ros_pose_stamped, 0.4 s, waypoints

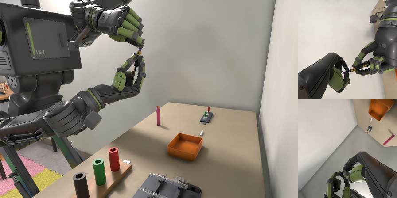R 541 -56 1069, 18 48 86, 38 77 -51, 0, tips 16 41 123, 23 52 125, 5 59 126, -10 43 56, -22 42 51. L 555 -37 1100, 68 48 -56, -66 73 -18, 0, tips 13 -38 106, 19 -53 109, 7 -45 63, -10 -43 55, -22 -42 50. Base. Camera 786 -435 1087, -47 84 -27, 88 48 -4
right_pose: {position: {x: 0.5405, y: -0.0557, z: 1.0688}, orientation: {x: -0.261, y: 0.035, z: -0.213, w: 0.941}}
right_gripper: {position: 0.0000}
right_thumb: {thumb_x: 0.0160, thumb_y: 0.0409, thumb_z: 0.1232}
right_index: {index_x: 0.0228, index_y: 0.0519, index_z: 0.1246}
right_middle: {middle_x: 0.0055, middle_y: 0.0586, middle_z: 0.1259}
right_ring: {ring_x: -0.0101, ring_y: 0.0429, ring_z: 0.0558}
right_little: {little_x: -0.0222, little_y: 0.0416, little_z: 0.0512}
left_pose: {position: {x: 0.5545, y: -0.0370, z: 1.1001}, orientation: {x: -0.357, y: 0.809, z: 0.092, w: 0.458}}
left_gripper: {position: 0.0000}
left_thumb: {thumb_x: 0.0130, thumb_y: -0.0382, thumb_z: 0.1061}
left_index: {index_x: 0.0188, index_y: -0.0530, index_z: 0.1089}
left_middle: {middle_x: 0.0066, middle_y: -0.0451, middle_z: 0.0627}
left_ring: {ring_x: -0.0098, ring_y: -0.0433, ring_z: 0.0553}
left_little: {little_x: -0.0221, little_y: -0.0420, little_z: 0.0503}
base: {forward: 0.0000, left: 0.0000, turn_left: 0.000}

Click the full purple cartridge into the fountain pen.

right_pose: {position: {x: 0.5407, y: -0.0532, z: 1.0760}, orientation: {x: -0.263, y: 0.033, z: -0.213, w: 0.940}}
right_thumb: {thumb_x: 0.0168, thumb_y: 0.0576, thumb_z: 0.1162}
right_index: {index_x: 0.0212, index_y: 0.0450, index_z: 0.1217}
right_middle: {middle_x: 0.0054, middle_y: 0.0464, middle_z: 0.1209}
right_ring: {ring_x: -0.0102, ring_y: 0.0431, ring_z: 0.0554}
right_little: {little_x: -0.0218, little_y: 0.0416, little_z: 0.0513}
left_pose: {position: {x: 0.5546, y: -0.0361, z: 1.1029}, orientation: {x: -0.355, y: 0.810, z: 0.093, w: 0.457}}
left_thumb: {thumb_x: 0.0216, thumb_y: -0.0620, thumb_z: 0.0883}
left_index: {index_x: 0.0250, index_y: -0.0289, index_z: 0.0878}
left_middle: {middle_x: 0.0066, middle_y: -0.0451, middle_z: 0.0629}
left_ring: {ring_x: -0.0104, ring_y: -0.0427, ring_z: 0.0557}
left_little: {little_x: -0.0214, little_y: -0.0422, little_z: 0.0504}
base: {forward: -0.0002, left: 0.0001, turn_left: 0.000}
